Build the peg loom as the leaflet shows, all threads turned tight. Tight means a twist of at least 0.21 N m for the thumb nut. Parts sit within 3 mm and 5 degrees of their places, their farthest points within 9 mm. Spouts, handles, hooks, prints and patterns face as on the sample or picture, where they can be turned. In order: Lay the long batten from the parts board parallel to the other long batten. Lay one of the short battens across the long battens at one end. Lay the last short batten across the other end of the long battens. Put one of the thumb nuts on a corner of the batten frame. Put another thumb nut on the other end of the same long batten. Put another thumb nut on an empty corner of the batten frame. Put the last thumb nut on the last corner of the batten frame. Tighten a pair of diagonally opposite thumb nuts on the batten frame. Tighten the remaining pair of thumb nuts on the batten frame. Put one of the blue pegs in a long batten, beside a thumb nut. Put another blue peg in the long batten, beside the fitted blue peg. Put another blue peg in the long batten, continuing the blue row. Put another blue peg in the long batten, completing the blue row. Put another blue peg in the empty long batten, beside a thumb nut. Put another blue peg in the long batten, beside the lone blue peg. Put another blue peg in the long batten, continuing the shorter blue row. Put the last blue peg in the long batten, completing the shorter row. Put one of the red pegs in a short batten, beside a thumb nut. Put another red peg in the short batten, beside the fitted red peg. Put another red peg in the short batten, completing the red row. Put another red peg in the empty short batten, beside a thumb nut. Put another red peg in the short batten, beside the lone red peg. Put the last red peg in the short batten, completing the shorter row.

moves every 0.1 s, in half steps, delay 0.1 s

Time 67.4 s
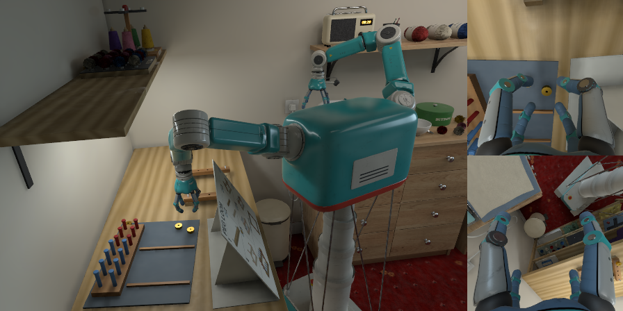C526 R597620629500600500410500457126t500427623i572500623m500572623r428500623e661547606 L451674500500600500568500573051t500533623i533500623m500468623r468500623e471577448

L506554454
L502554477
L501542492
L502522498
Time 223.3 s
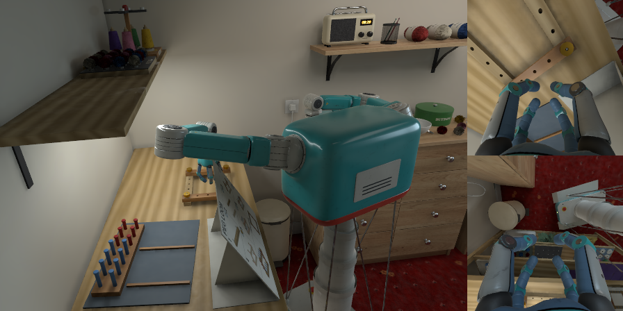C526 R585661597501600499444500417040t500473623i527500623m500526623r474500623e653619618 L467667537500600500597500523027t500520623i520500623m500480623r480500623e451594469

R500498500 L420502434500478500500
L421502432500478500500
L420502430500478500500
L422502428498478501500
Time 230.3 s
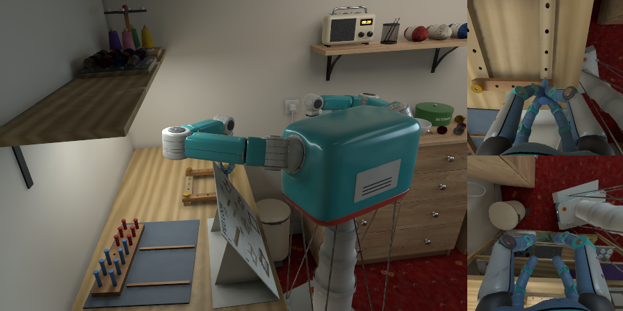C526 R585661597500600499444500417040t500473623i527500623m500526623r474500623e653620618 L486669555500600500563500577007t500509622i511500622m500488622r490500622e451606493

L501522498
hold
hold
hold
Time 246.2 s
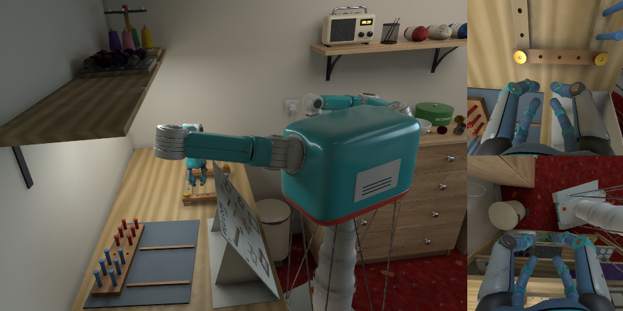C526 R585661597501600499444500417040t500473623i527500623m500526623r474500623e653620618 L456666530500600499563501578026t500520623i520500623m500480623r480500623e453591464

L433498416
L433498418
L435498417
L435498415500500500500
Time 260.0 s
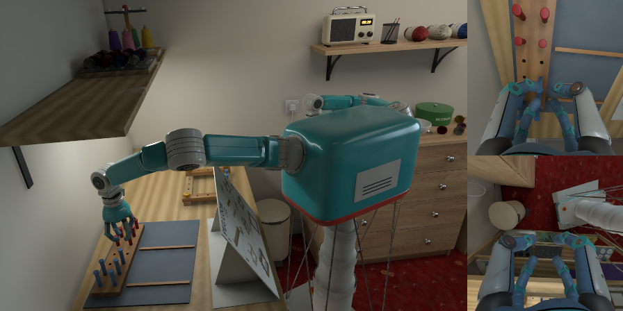C526 R585661597500600499444500417040t500473623i527500623m500526623r474500623e653620618 L404667453500600500562500578026t500520623i521500623m500480623r480500623e468585434

L495554489
L501542498
L502522499
hold
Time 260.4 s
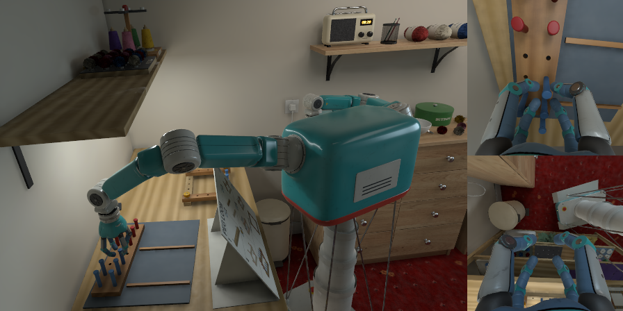C526 R585661597501600499444500417040t500473623i527500623m500526623r474500623e653620618 L402678449500600500562500578026t500520623i521500623m500480623r480500623e463588439

hold
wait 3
L502498501
hold
hold
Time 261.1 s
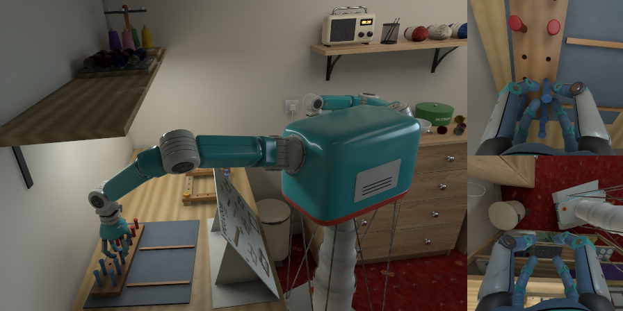C526 R585661597501600499444500417040t500473623i527500623m500526623r474500623e653620618 L402679449500600500562500578026t500520623i521500623m500480623r480500623e463588439

hold
L501498498500502500500t500495500i495500500m500504500r504500500
hold
Li495500499
L502498499500498500500t500495500i494500499m500504500r504500500
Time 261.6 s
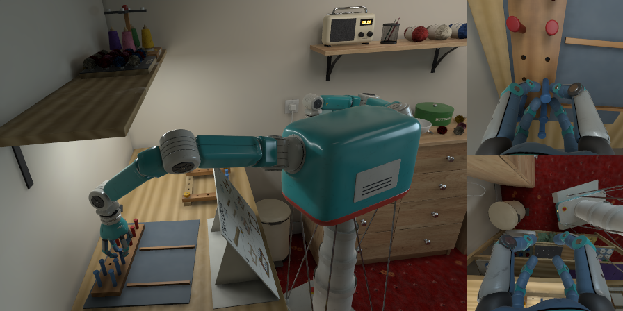C526 R585661597501600499444500417040t500473623i527500623m500526623r474500623e653620618 L402679449500600500563500578020t500516623i518500623m500483623r482500623e463588439

Li495500500m500504500r504500500
Lt500495500m500504500r504500500
Lt500496500i496500500m500504500r504500500
L499494498i496500500m500504500r504500500
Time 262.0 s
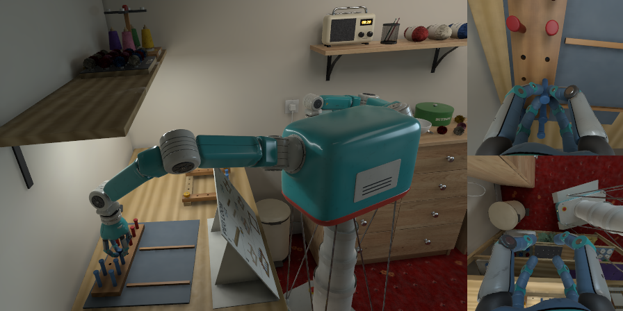C526 R585661597501600499444500417040t500473623i527500623m500526623r474500623e653620618 L402679450500600500562500578012t500512623i513500623m500487623r486500623e463588439

L499480498t500497498i495500498m500505498r504500498
L500462500t500491494i486500492m500514492r513500492
L504444505t500486491i479500486m500521486r520500487
L508434512t500485491i479500486m500522486r520500487e523490472
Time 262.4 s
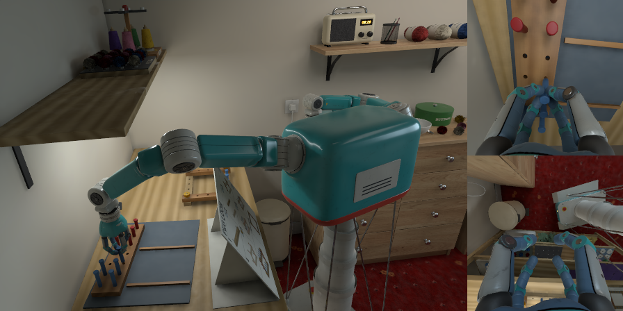C526 R585661597501600499444500417040t500473623i527500623m500526623r474500623e653620618 L402675449500600500562500578008t500510623i511500623m500488623r489500622e465587437

L520448532i479500485m500522485r520500487
L533472553t500486491
L545490572
L553496586
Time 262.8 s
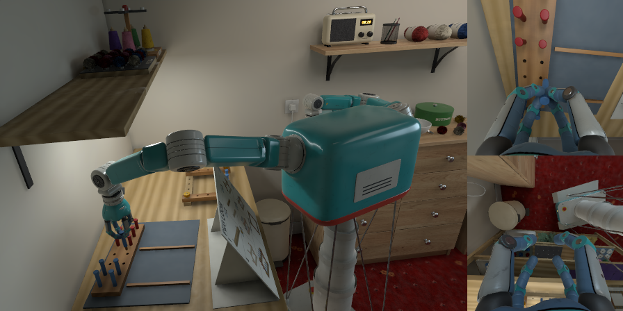C526 R585661597501600499444500417040t500473623i527500623m500526623r474500623e653620618 L406665456500600500562500578007t500509622i510500622m500489622r490500622e469584432

L555498592
L555498592
L554498590
L556498590
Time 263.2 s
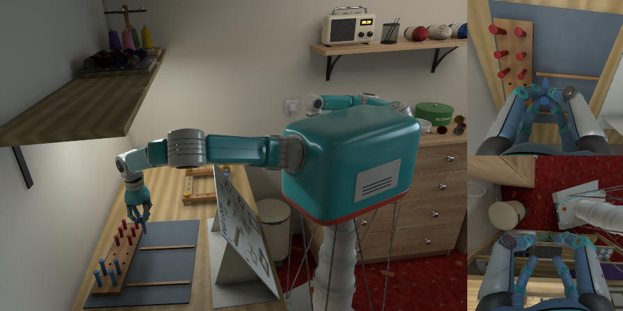C526 R585661597501600499444500417040t500473623i527500623m500526623r474500623e653620618 L417665476500600500562500578006t500509622i510500622m500489622r490500622e469583433

L556498590
L555496592502502499500
L555496592
L554498590
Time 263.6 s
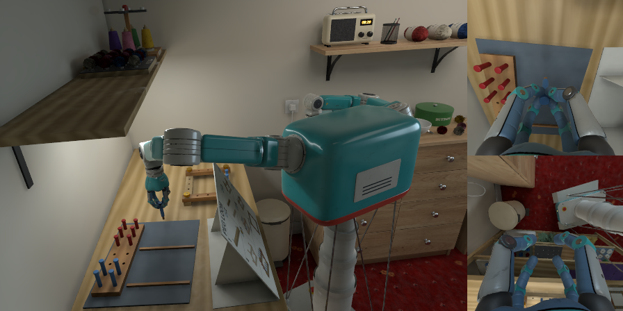C526 R585661597501600499444500417040t500473623i527500623m500526623r474500623e653620618 L429665496500600500563500578006t500509622i510500622m500489622r490500622e465584439

L554498590
L555498592
L555496592
L556496590e472514573
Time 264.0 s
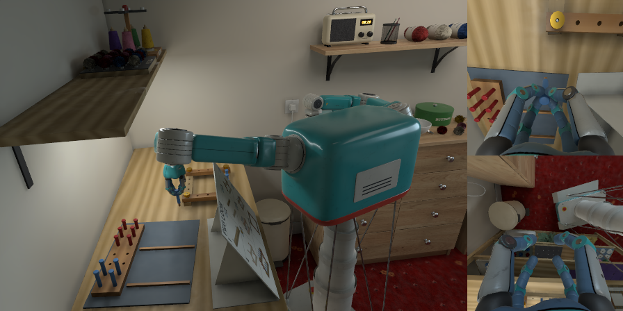C526 R585661597501600499444500417040t500473623i527500623m500526623r474500623e653620618 L441665516500600500563500578006t500509622i510500622m500489622r490500622e458588449

L556498590
L554496590
L554498590
L554498590
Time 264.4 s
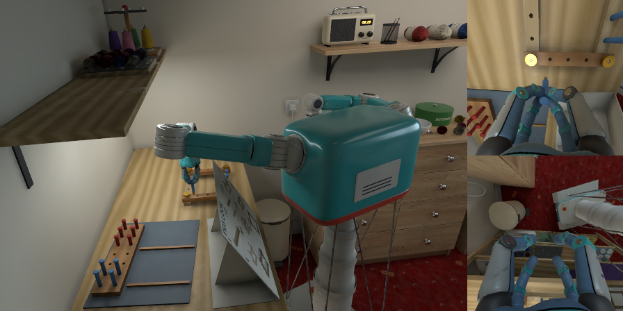C526 R585661597500600499444500417040t500473623i527500623m500526623r474500623e653620618 L453665536500600500563500578006t500509622i510500622m500489622r490500622e452591466

L554498590
L555496592e504508595
L556496590
L556496590
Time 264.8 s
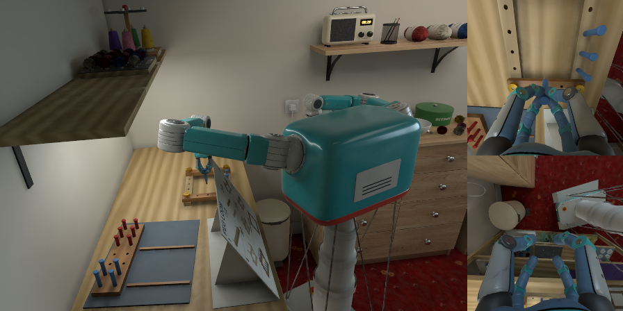C526 R585661597501600499444500417040t500473623i527500623m500526623r474500623e653620618 L465665556500600500563500578006t500509622i510500622m500489622r490500622e451595487

L554498590i479500486m500523484
L554498588
L552498582
L546502576
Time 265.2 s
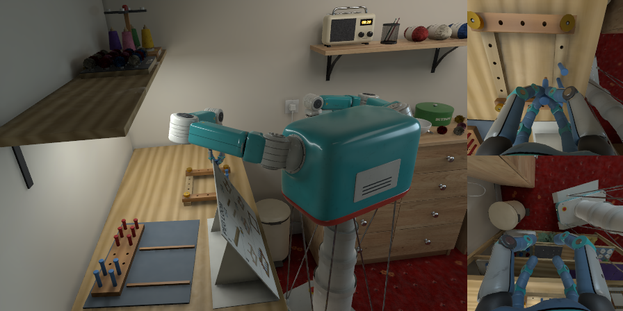C526 R585661597501600499444500417040t500473623i527500623m500526623r474500623e653620618 L476665576500600500563500578006t500509622i510500622m500489622r490500622e456597508

L533522555
L521542533
L510546514
L505536503
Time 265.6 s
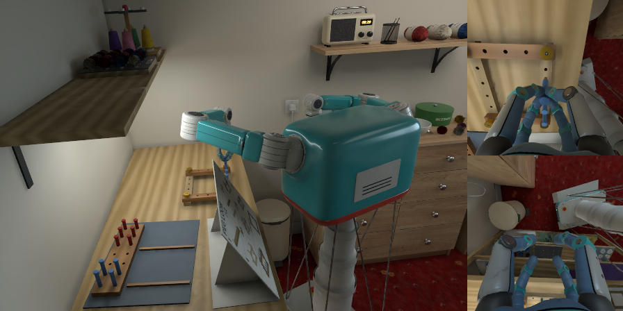C526 R585661597501600499444500417040t500473623i527500623m500526623r474500623e653620618 L484670589500600500563500578006t500509622i510500622m500489622r490500622e463602521

L501518498
L499504498
hold
hold
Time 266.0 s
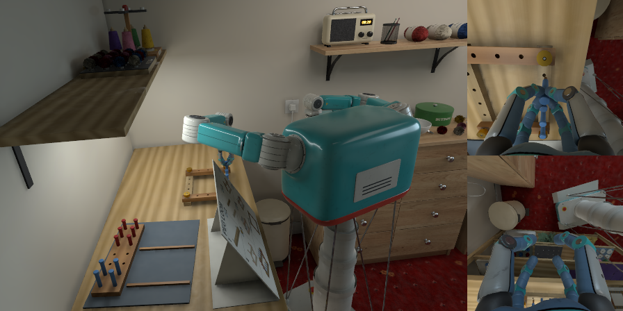C526 R585661597501600499444500417040t500473623i527500623m500526623r474500623e653620618 L484675589500600500563500578006t500509622i510500622m500489622r490500622e463605522

hold
hold
L501496496
hold
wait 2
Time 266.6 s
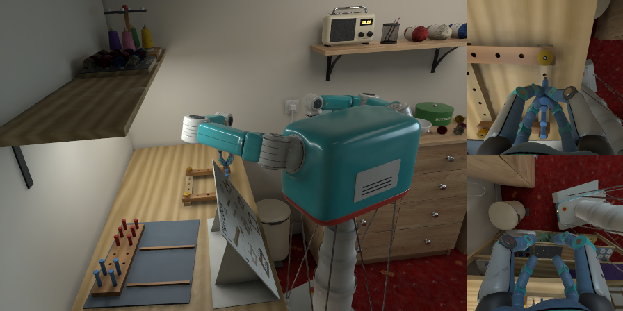C526 R585661597501600499444500417040t500473623i527500623m500526623r474500623e653620618 L484675589500600500563500578006t500509622i510500622m500489622r490500622e463605522

L501498502498500501500
L499500504497500503500
L500502506497500503500
L502502506497500503500
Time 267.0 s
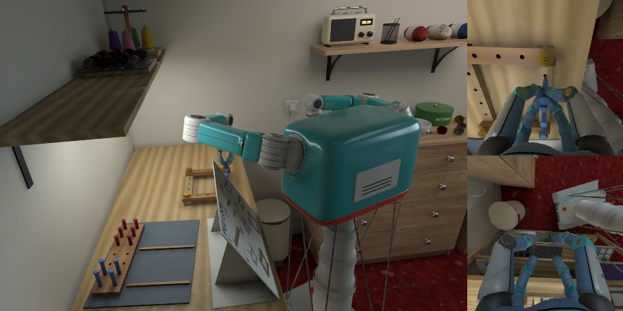C526 R585661597501600499444500417040t500473623i527500623m500526623r474500623e653620618 L484676590499600499563502578006t500509622i510500622m500489622r490500622e464605523

L501502504
L500500500499500502500
L499504498
L500506500
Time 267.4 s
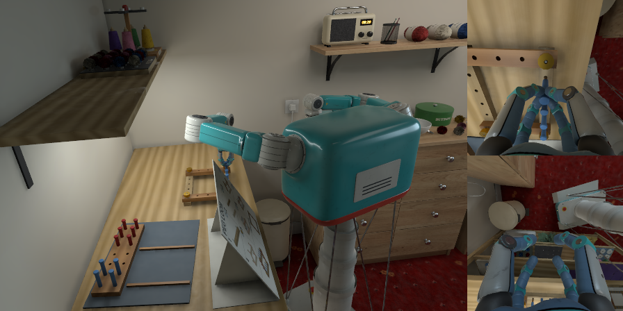C526 R585661597501600499444500417040t500473623i527500623m500526623r474500623e653620618 L484677591497600497563504578006t500509622i510500622m500489622r490500622e465606525

L502510499
L502514499
L501516498
L499518498
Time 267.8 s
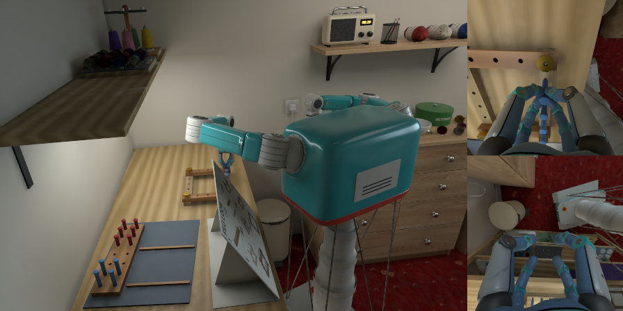C526 R585661597500600499444500417040t500473623i527500623m500526623r474500623e653620618 L484679591497600497563504578006t500509622i510500622m500489622r490500622e466607525

L499520498
L501520496
L501514496
Li480499487r519499489
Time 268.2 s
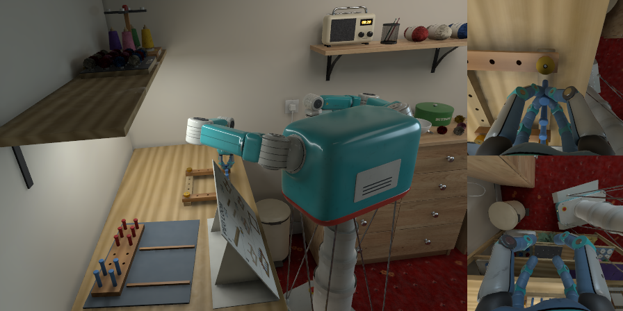C526 R585661597500600499444500417040t500473623i527500623m500526623r474500623e653620618 L484681591497600497563504578006t500509622i510500622m500489622r490500622e466608526

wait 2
L499504498t500493496i489500494m500513493r510500495
L501496498t500500501i499500500m500501500r501500500
L502494499t500501500i501500500m500499500r499500500
L502490499t500502500i502500500m500498500r498500500
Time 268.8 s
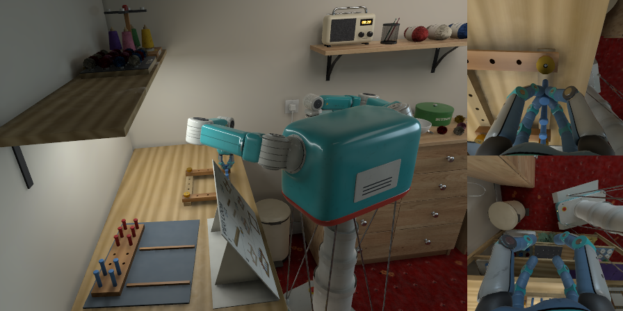C526 R585661597501600499444500417040t500473623i527500623m500526623r474500623e653620618 L484681591497600497563504578008t500510622i510500623m500488622r489500622e466608526

L501476498t500503499i503500499m500497499r497500499
L499456498t500508500i507500500m500493500r493500500
L496434493t500508500i508500500m500493500r492500500e492462488
L490428480i506500501m500495501r494500501e490454480
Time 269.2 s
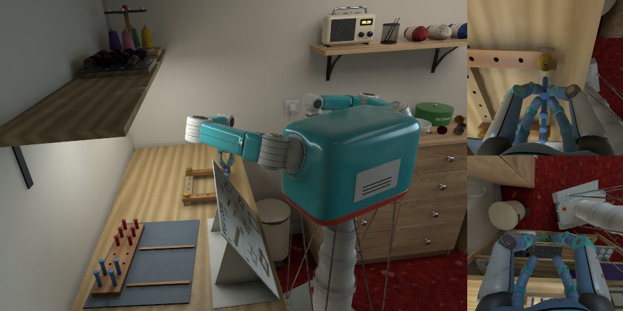C526 R585661597501600499444500417040t500473623i527500623m500526623r474500623e653620618 L484677591497600497563504578016t500514622i514500622m500484622r485500622e465606525

L478446461m500498501r497500501
L465476440i501500500
L454488422
L447496407
